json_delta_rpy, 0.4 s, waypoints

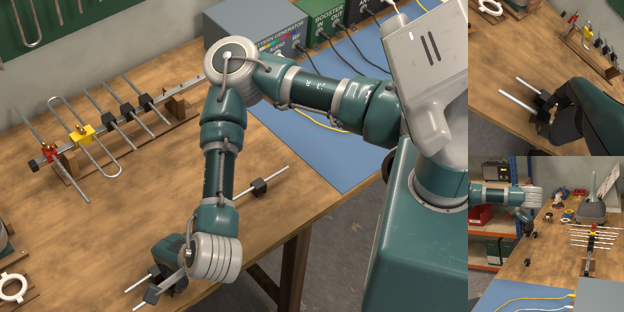R 432 5 33, 1 0 -100, 83 -56 0, 7, tips 15 32 124, 15 64 125, 7 44 70, -10 40 62, -21 40 56. Base. Camera 145 559 1086, 19 -63 -76, -96 -30 0

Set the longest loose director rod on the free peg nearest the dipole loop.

{"arm": {"position": {"x": 3.0, "y": -9.6, "z": 80.0}, "rotation": {"roll": 0.1, "pitch": 0.1, "yaw": 5.6}, "grip": 0.00, "thumb": {"thumb_x": 1.0, "thumb_y": 13.5, "thumb_z": -4.0}, "index": {"index_x": 1.9, "index_y": -12.9, "index_z": -3.7}, "middle": {"middle_x": 0.0, "middle_y": 0.0, "middle_z": -4.4}, "ring": {"ring_x": 0.0, "ring_y": 0.0, "ring_z": -3.0}, "little": {"little_x": 0.0, "little_y": 0.2, "little_z": -2.4}}, "base": {"forward": 0.0, "left": 0.1, "turn_left": 0.0}}
